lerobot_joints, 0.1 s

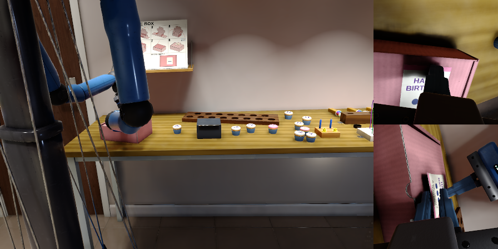R joints -48 -19 96 -73 -24 -2, 419 37 101, 86 39 -31, 34 0 94, 14. L joints -15 12 88 16 -87 16, 525 34 95, 14 -31 -94, -2 -95 32, 0. Torso joints 789. Base. Camera -683 -692 493, 89 32 -31, 32 -95 -4
{"right_j1.pos": -48.4, "right_j2.pos": -18.7, "right_j3.pos": 95.9, "right_j4.pos": -73.4, "right_j5.pos": -23.7, "right_j6.pos": -1.7, "right_grip.pos": 15, "left_j1.pos": -15.0, "left_j2.pos": 11.9, "left_j3.pos": 88.1, "left_j4.pos": 15.6, "left_j5.pos": -87.3, "left_j6.pos": 16.4, "left_grip.pos": 0, "t1.pos": 788.9, "forward.pos": 0.0, "left.pos": 0.0, "turn_left.pos": 0.0}

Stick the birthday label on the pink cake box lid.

{"right_j1.pos": -48.3, "right_j2.pos": -18.8, "right_j3.pos": 96.3, "right_j4.pos": -72.7, "right_j5.pos": -23.8, "right_j6.pos": -2.5, "right_grip.pos": 15, "left_j1.pos": -15.0, "left_j2.pos": 11.8, "left_j3.pos": 87.5, "left_j4.pos": 15.4, "left_j5.pos": -86.8, "left_j6.pos": 16.2, "left_grip.pos": 0, "t1.pos": 788.5, "forward.pos": 0.2, "left.pos": -0.2, "turn_left.pos": 0.0}
